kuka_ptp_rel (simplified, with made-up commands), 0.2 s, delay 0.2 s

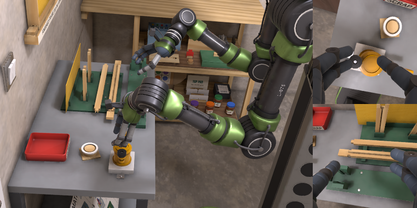R joints 1 -8 127 55 -89 64, 518 -101 190, 72 27 -64, 35 -94 0, 75, tips 0 -46 146, 12 46 147, -12 46 147. L joints 17 -1 123 44 -96 101, 507 263 142, 34 3 -94, 33 -94 8, 36, tips 0 27 145, 12 -26 147, -12 -26 147. Torso joints 714. Base. Camera 301 1189 920, 9 -82 -57, -98 -16 8

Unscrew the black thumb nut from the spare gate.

R: PTP_REL {A1 0.01, A2 -0.04, A3 0.06, A4 0.01, A5 -0.01, A6 0.00}
R: GRIP(75.3)
L: PTP_REL {A1 -0.36, A2 2.19, A3 -4.68, A4 -0.43, A5 -3.62, A6 1.14}
L: GRIP(37.7)
